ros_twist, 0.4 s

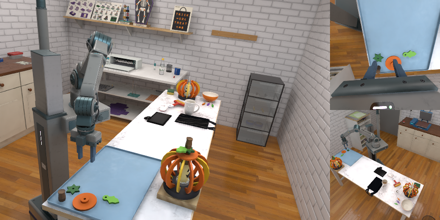R -245 -487 155, -1 -1 -100, 40 -92 1, 46. Base. Camera -724 -1212 738, 74 55 -38, 63 -77 11

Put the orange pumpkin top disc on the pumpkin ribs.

twist: {linear: {x: 0.000, y: 0.000, z: 0.000}, angular: {x: 0.00, y: 0.00, z: 0.00}}
gripper: {position: 0.046}
cmd_vel: {linear: {x: -0.032, y: 0.000}, angular: {z: -0.012}}
